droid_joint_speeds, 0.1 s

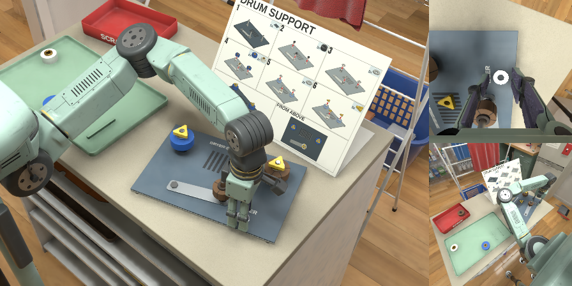R joints 3 111 83 102 68 93 -33, 485 -408 32, 0 0 -100, -96 -28 0, 44. Torso joints 578. Base. Camera -75 -801 980, 52 44 -73, 65 -76 0

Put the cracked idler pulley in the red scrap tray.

[0.01, 0.14, -0.16, -0.16, -0.16, 0.17, 0.07, 0.30, 0.001, 0.000, 0.000, 0.00]
